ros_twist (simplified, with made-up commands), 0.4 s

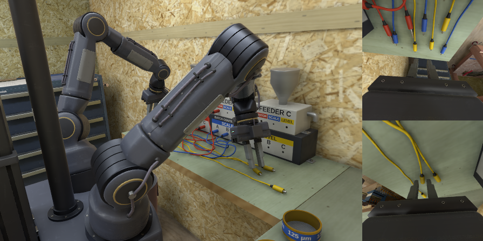R 472 -234 810, -14 -40 -91, 94 -33 -1, 21. L 453 339 864, -2 42 -91, -100 -6 0, 22. Base. Camera -126 -678 1180, 56 77 -30, 80 -60 -5

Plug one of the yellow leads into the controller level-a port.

right_twist: {linear: {x: -0.002, y: 0.001, z: -0.035}, angular: {x: 0.00, y: 0.00, z: 0.01}}
right_gripper: {position: 0.021}
left_twist: {linear: {x: 0.000, y: 0.000, z: 0.000}, angular: {x: 0.00, y: 0.00, z: 0.00}}
left_gripper: {position: 0.022}
cmd_vel: {linear: {x: 0.000, y: 0.000}, angular: {z: 0.000}}
